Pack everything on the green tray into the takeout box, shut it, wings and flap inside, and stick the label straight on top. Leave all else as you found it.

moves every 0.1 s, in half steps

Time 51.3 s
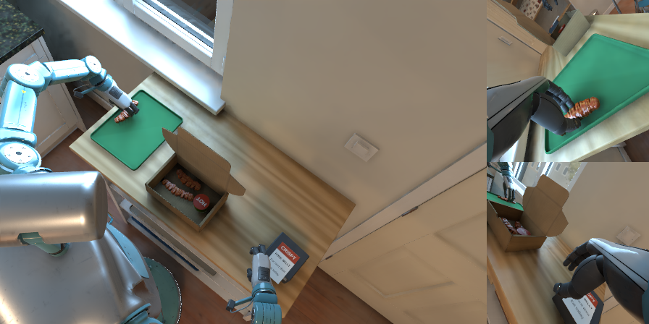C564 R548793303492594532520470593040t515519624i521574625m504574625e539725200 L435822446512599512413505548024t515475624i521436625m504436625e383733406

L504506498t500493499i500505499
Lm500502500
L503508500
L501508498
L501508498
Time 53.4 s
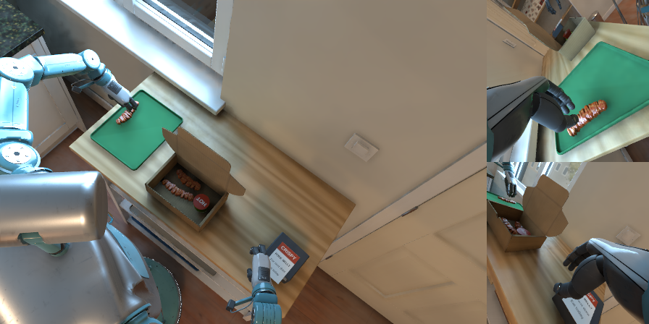C564 R548793303492594532520470593040t515519624i521574625m504574625e539725200 L436813446512599512413505548012t515468624i521441625m504441625e378727407

L500500500t500496500i500505500m500505500
L500500500t500495500i500506500m500505500
Lt500495500i500505500m500504500
Lt500496500i500505500m500505500
Lt500503500i500494500m500494500
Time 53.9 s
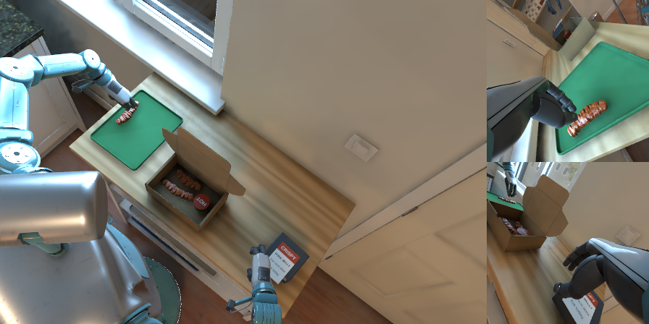C564 R548793303492594532520470593040t515519624i521574625m504574625e539725200 L436813446512599512413505548000t515462624i521447626m504448625e379727407

Lt500510500i500485501m500487500
Lt500516500i500482500m500482500
Lt500517500i500483499m500483500
Li500489499m500488500
Lt500507500
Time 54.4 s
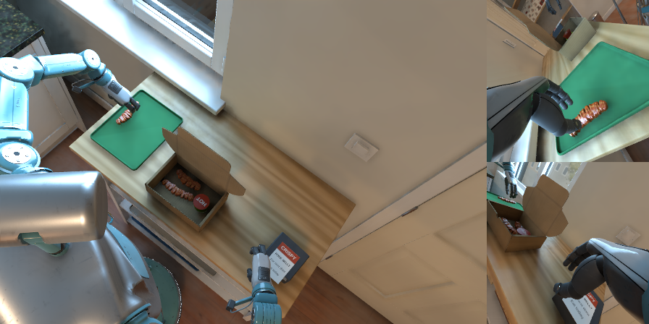C564 R548793303492594532520470593040t515519624i521574625m504574625e539725200 L436813446512599512413505548038t515480624i521427625m504426625e379727407

hold
hold
hold
hold
L500504500497500500500
L502518501489504505500
